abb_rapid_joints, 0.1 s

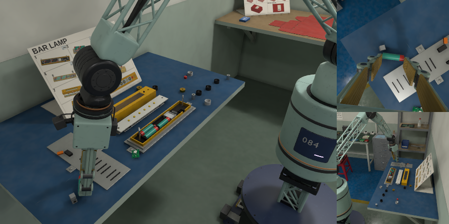R joints 31 46 96 -8 25 16, 792 -483 823, 17 -17 -97, -65 -76 2, 64. Torso joints 47. Base. Camera 1061 3 1408, -66 -49 -58, -60 80 0
MoveAbsJ [31.1,46.0,95.9,-8.0,25.1,15.9], vmax, fine, tool0;
g_MoveTo 63.7;
Set_torso [47.2];
Set_base [0.0,0.0,0.0];

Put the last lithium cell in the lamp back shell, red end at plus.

MoveAbsJ [32.0,45.0,95.9,-5.9,27.8,-1.8], vmax, fine, tool0;
g_MoveTo 54.1;
Set_base [0.0,0.1,0.0];
